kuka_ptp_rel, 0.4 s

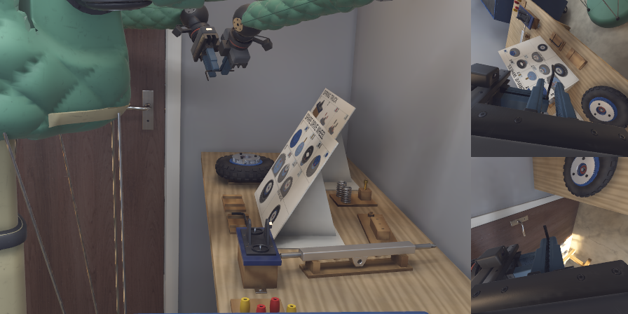R joints 94 22 -105 115 72 -33 -68, 630 227 374, 11 69 -71, -11 -70 -70, 3. L joints 56 70 -63 124 112 -63 34, 598 239 371, -8 -69 -72, 11 71 -69, 20. Torso joints 921. Base. Camera -413 -1347 591, 55 80 -25, 83 -56 3

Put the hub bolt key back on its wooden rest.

R: GRIP(0.3)
L: PTP_REL {A1 0.62, A2 1.45, A3 1.24, A4 -0.43, A5 2.25, A6 -1.60, A7 -1.19}
